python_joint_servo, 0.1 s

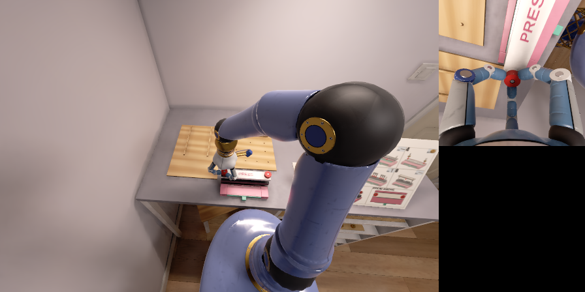R joints -5 13 25 128 -8 41 -130, 357 163 94, 0 0 -100, -97 25 0, 23, tips 0 -19 133, 17 10 133, -17 10 133. Torso joints 596. Base. Head 5 52. Camera 15 157 704, 62 5 -78, 8 -100 0
arm.servo_j([-0.090, 0.218, 0.445, 2.242, -0.134, 0.708, -2.261])
arm.gripper.move(0.023)
arm.move_thumb(0.000, -0.019, 0.133)
arm.move_index(0.017, 0.010, 0.133)
arm.move_middle(-0.017, 0.010, 0.133)
torso.move(0.596)
base.move(0.000, 0.000, 0.000)
head.move(0.079, 0.902)

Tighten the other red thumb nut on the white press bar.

arm.servo_j([-0.113, 0.216, 0.420, 2.242, -0.126, 0.705, -2.121])
arm.gripper.move(0.008)
arm.move_thumb(0.000, -0.017, 0.130)
arm.move_index(0.012, 0.007, 0.129)
arm.move_middle(-0.012, 0.007, 0.129)
head.move(0.079, 0.900)
